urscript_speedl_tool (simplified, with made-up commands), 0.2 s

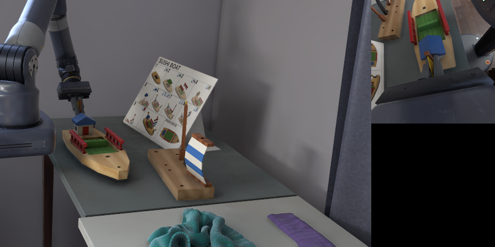R -325 579 2014, 34 68 -65, -88 0 -47, 7. Base. Camera 689, 2 28 96, 100 -8 0

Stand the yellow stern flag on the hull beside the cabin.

speedl(in_tool([-0.021, 0.000, 0.018, 0.00, 0.00, 0.00]), a=5)
rq_move(255)
set_base([0.000, 0.000, 0.00])
